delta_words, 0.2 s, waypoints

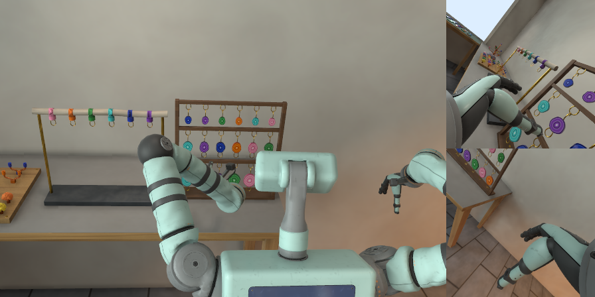R 530 682 1016, 0 100 0, -8 0 100, 81, tips 13 -10 103, 18 89 104, 3 90 105. L -48 685 1184, -7 0 100, 100 1 7, 78, tips 13 6 104, 18 -84 105, 3 -85 105. Base. Camera 1707, 3 47 88, 100 -6 0

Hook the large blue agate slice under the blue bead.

R down 1 L right 2 down 21 away 14 tipaway 0 close 22t500487500i500512500m500512500 B500500500
